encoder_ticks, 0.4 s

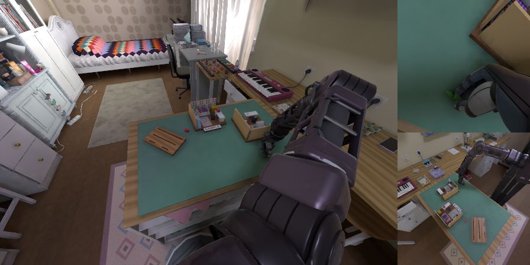R joints -33 108 -41 78 -28 29 158, 204 -569 31, -51 28 -81, 71 -39 -59, 6, tips 12 30 104, 20 48 105, 5 49 105, -9 35 47, -18 36 43. Torso joints 666. Base. Head -38 46. Camera 113 -54 602, 55 -43 -72, -62 -79 0
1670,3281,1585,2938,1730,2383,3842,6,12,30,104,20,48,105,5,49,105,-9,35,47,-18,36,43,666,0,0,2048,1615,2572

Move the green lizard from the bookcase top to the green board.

1663,3277,1596,2931,1725,2387,3845,0,13,41,101,19,43,103,5,44,103,-9,35,47,-18,36,43,666,0,0,2048,1615,2572
